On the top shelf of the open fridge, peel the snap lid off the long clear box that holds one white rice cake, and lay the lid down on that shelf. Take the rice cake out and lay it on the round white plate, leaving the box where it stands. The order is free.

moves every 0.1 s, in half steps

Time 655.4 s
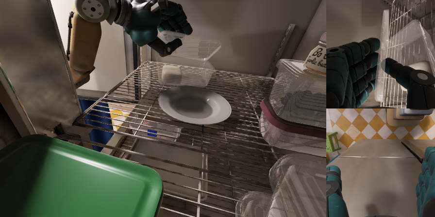C534 R370520261500600500525500597157t500404681i543593684m514593684r486593684l457593684e287453248 L514522389578535552499583445000t500515677i543489682m514489682r486489682l457489682e416560388

L564476476505516503500t500496499
L584482468508522502500
L595488466506524501500
L596492468504526503500
L595494474499528504500i500503499l500503499
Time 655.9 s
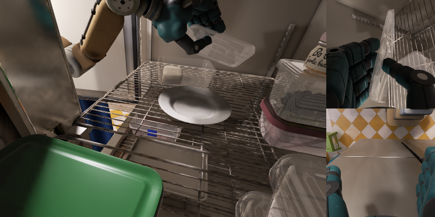C534 R370520261500600500525500597157t500404681i543593684m514593684r486593684l457593684e287453248 L538519380585535539487586451000t500514677i543489682m514489682r486489682l457489682e424544390

L596496480493528505500
L591496492487526504500
L579496503481524502500
L567500513477520504500
L553504521475516501500
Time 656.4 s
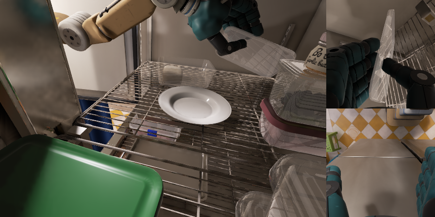C534 R370520261500600500525500597157t500404681i543593684m514593684r486593684l457593684e287453247 L561519377589542518473580446000t500514678i543489682m514489682r486489682l457489682e430520395

L536514524476512499500
L516534520484506499500
L500548512492504498500
L493558507498502500500
L491556506
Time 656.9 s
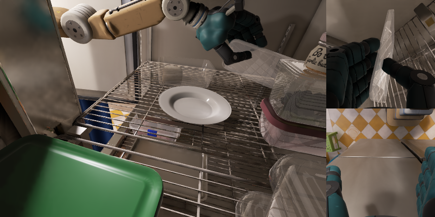C534 R370520261500600500525500597157t500404681i543593684m514593684r486593684l457593684e287454247 L569529380589545506469571437000t500514678i543489682m514489682r486489682l457489682e431518399

L489544504
L489532506
L491518506
L491512506
hold
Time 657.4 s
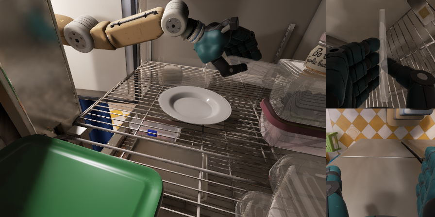C534 R370520261500600500525500597157t500404681i543593684m514593684r486593684l457593684e287454247 L569538380590544506469571437000t500515678i543489682m514489682r486489682l457489682e431526399

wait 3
Lt500497499i500502500m500502500l500502500
Lt500499500i500501500m500501500r500501500l500501500
Lt500501500i500499500m500499500r500499500l500499500
Lt500501500i500498500m500498500r500498500l500498500
Lt500502500i500497500m500497500r500497500l500497500
Lt500503500i500497500m500497500r500497500l500497500
